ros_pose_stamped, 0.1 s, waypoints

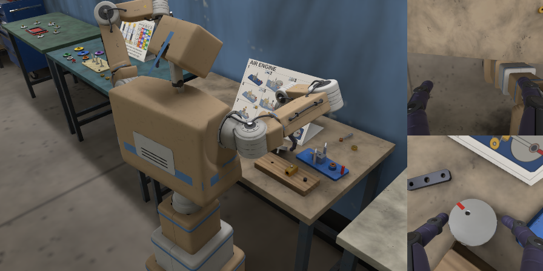R 441 -139 889, 21 18 -96, 43 -90 -8, 82, tips 0 -49 146, 0 49 147. L 302 362 1185, 0 0 -100, 0 -100 0, 126, tips 0 75 146, 0 -74 147. Base. Camera -673 -767 1794, 60 58 -55, 66 -75 -7
right_pose: {position: {x: 0.4414, y: -0.1386, z: 0.8886}, orientation: {x: -0.967, y: -0.214, z: -0.122, w: 0.066}}
right_gripper: {position: 0.0818}
right_thumb: {thumb_x: 0.0000, thumb_y: -0.0494, thumb_z: 0.1463}
right_index: {index_x: 0.0000, index_y: 0.0490, index_z: 0.1469}
left_pose: {position: {x: 0.3022, y: 0.3623, z: 1.1852}, orientation: {x: -1.000, y: 0.000, z: 0.001, w: 0.001}}
left_gripper: {position: 0.1261}
left_thumb: {thumb_x: 0.0000, thumb_y: 0.0745, thumb_z: 0.1460}
left_index: {index_x: 0.0000, index_y: -0.0741, index_z: 0.1465}
base: {forward: 0.0000, left: 0.0000, turn_left: 0.000}

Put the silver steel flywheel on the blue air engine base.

right_pose: {position: {x: 0.4416, y: -0.1370, z: 0.8907}, orientation: {x: -0.968, y: -0.243, z: 0.008, w: 0.070}}
right_index: {index_x: 0.0000, index_y: 0.0489, index_z: 0.1469}
left_pose: {position: {x: 0.3024, y: 0.3632, z: 1.1849}, orientation: {x: -1.000, y: 0.000, z: 0.001, w: 0.001}}
base: {forward: 0.0005, left: -0.0002, turn_left: 0.000}
